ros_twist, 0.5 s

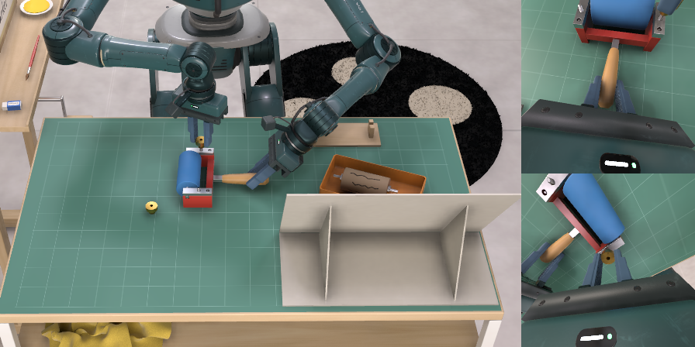R 465 -63 80, 1 -1 -100, -49 -87 0, 22. L 541 44 19, 6 -69 -72, -98 10 -18, 25. Base. Camera 1904 -114 1344, -72 9 -69, 11 99 2

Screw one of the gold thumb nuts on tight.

right_twist: {linear: {x: 0.001, y: 0.000, z: -0.015}, angular: {x: 0.00, y: 0.00, z: 0.00}}
right_gripper: {position: 0.000}
left_twist: {linear: {x: 0.000, y: 0.000, z: 0.000}, angular: {x: 0.00, y: 0.00, z: 0.00}}
left_gripper: {position: 0.000}
cmd_vel: {linear: {x: 0.000, y: 0.000}, angular: {z: 0.000}}
